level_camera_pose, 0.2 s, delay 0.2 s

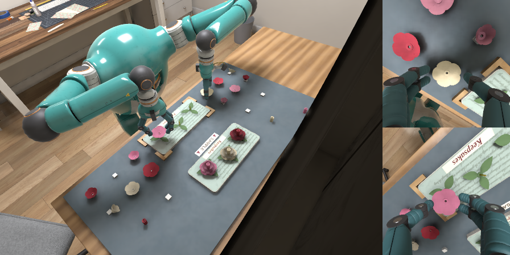R -165 640 529, 2 100 0, 97 -2 25, 46, tips 0 -33 146, 12 31 147, -12 31 146. L 19 675 775, 0 100 2, -8 2 -100, 63, tips 0 42 146, 12 -38 147, -12 -38 147. Base. Camera 715, -6 77 64, 100 7 0
R459660382502600500597498525046t500500500i500500500m500500500 L505669444500600502492502400063t500500500i500500500m500500500 B500500500

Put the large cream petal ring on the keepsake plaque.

R458662385502600500597498525042t500502500i500499500m500498500 L505670444500600502492502400049t500493500i500508500m500508500
